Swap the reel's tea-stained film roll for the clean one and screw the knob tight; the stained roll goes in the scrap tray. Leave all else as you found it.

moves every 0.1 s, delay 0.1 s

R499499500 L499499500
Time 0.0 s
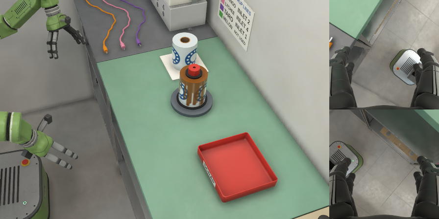C547 R416755441522592534587497451126t518426647i518574647m482574647r482426647e343725460 L404755577525591468437490423126t518574647i518426647m482426647r482574647e324738580

R499497500 L499497500
R499492501e500493500 L499492500e500493500
R499485501e500486500 L499485501e500486500
R498477501e500479500 L498478501e501479500
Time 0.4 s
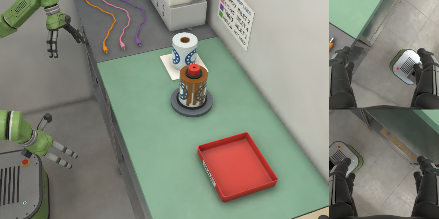C547 R417752441522592534587497451126t518426647i518574647m482574647r482426647e343722460 L404752577525591468437491423126t518574647i518426647m482426647r482574647e324735580

R498472500e501475499 L498473501e501475500
R498472500e501475500 L499473500e501475500
R499476500e501477500 L499476500e501477500
R499478501e500478500 L499477500e501478500
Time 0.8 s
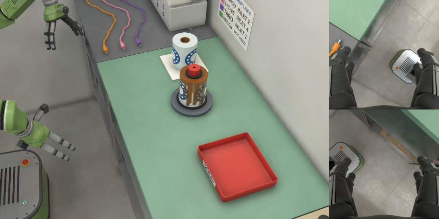C547 R416741441522592533587497451126t518426647i518574647m482574647r482426647e343712460 L404741577525591468437490423126t518574647i518426647m482426647r482574647e325724580

R499478501e500478500 L499478501e500478500
R499477501e500478500 L499478501e500478500
R499477500e501479500 L498478501e500479500
R499477500e501479500 L498478500e501479500
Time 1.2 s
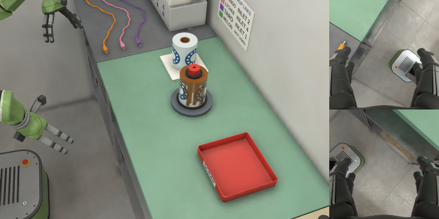C547 R416732441522592533587497451126t518426647i518574647m482574647r482426647e343703460 L404732577525591468437490423126t518574647i518426647m482426647r482574647e324715580

R499478500e500479500 L499478500e501479500
R499481500e500481500 L499481500e500480500
R499487501e499485501 L499487501e499485499
Re499493501
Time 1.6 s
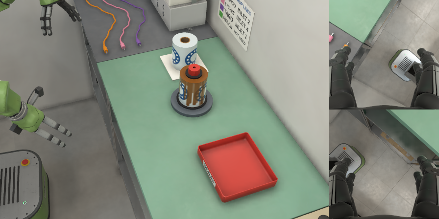C547 R416725441522592534587497451126t518426647i518574647m482574647r482426647e343695460 L404725577525591468437491423126t518574647i518426647m482426647r482574647e324707580

hold
hold
hold
R498499500
R498499500 B501500500
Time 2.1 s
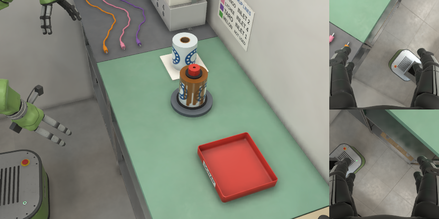C547 R416725441522592534587497451126t518426647i518574647m482574647r482426647e343694460 L404725577525591468437490423126t518574647i518426647m482426647r482574647e324707580

B505497500
B513494500
B522489501
B531486501
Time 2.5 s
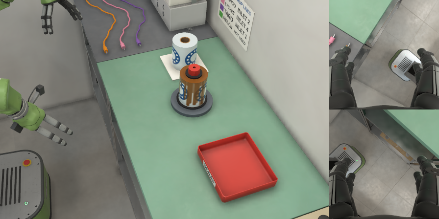C547 R420724441522592533587497451126t518426647i518574647m482574647r482426647e348695459 L408724577526591468437491423126t518574647i518426647m482426647r482574647e329707579

B538482501
B545479501
B550476501
B554474502
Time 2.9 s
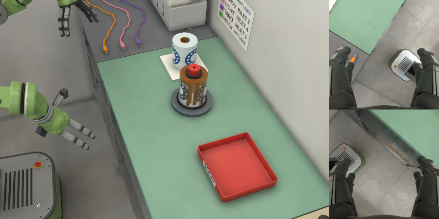C547 R441725437522592534588497452126t518426647i518574647m482574647r482426647e367695455 L428725573526591468438490422126t518574647i518426647m482426647r482574647e349707575

B556473502
B558472502
B558472501
B558473501
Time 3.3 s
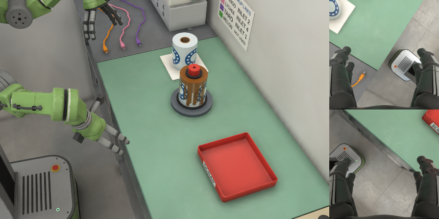C547 R467725432521592534588497452126t518426647i518574647m482574647r482426647e393694450 L454725568526591468438490422126t518574647i518426647m482426647r482574647e374707570

B556474501
B551476502
B546478502
B540481501
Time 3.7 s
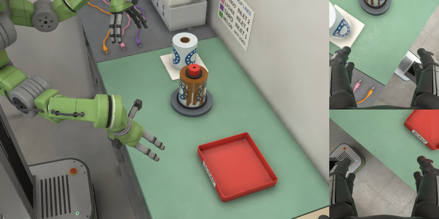C547 R492725428521592534588498453126t518426647i518574647m482574647r482426647e417694446 L477725563525591469438490422126t518574647i518426647m482426647r482574647e397707565

B533485500
B525488501
B517492501
hold
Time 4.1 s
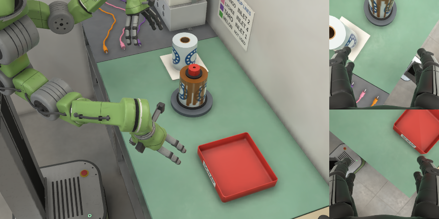C547 R504725425521592534588497453126t518426647i518574647m482574647r482426647e429694444 L489725561526591469439490422126t518574647i518426647m482426647r482574647e408707563

hold
hold
hold
hold
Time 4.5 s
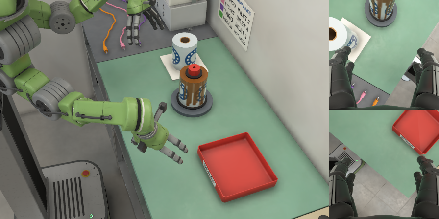C547 R503724426521592534588497453126t518426647i518574647m482574647r482426647e429694444 L488724562526591469439491422126t518574647i518426647m482426647r482574647e409707563

hold
R503501503495481492500e501506501 L505500497502503500500t500498500i500502500m500502500r500498500
R502499506489462485500 L507499494503506499500t500493500i500507500m500507500r500493500
R501498509486453481500 L509498491504507499500t500488500i500512500m500512500r500488500
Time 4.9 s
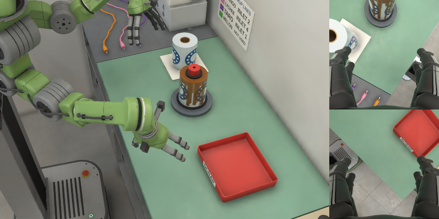C547 R504725427522592533596485477126t518426647i518574647m482574647r482426647e429696444 L491725560525592470435492424126t518571647i518429647m482429647r482571647e411707563

R501497511485453481500 L510497491505507500500t500489500i500511500m500511500r500489500
R502499513485453481500 L513497489505507500500t500491500i500511500m500511500r500489500
R505499514484453481500 L515497487505507500500t500494500i500511500m500511500r500489500
R506499515483453481500 L517498486505508501500t500495500i500511500m500511500r500489500
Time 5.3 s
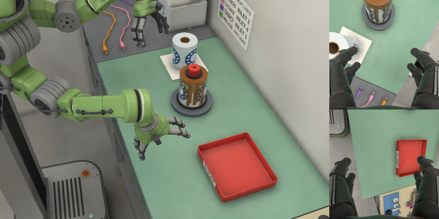C547 R506724431526592529580462546126t518426647i518574647m482574647r482426647e427696447 L496724556521594474428497431100t518558647i518443647m482443647r482557647e417703561

R506499516482454482500 L518498485505508501500t500495500i500511500m500511500r500489500
R506498516481454483500 L518498485506507501500t500494500i500511500m500511500r500489500
R506498516480454483500 L517498485506507500500t500493500i500511500m500511500r500489500
R505498517479454484500 L517497486505507500500t500492500i500510500m500510500r500490500
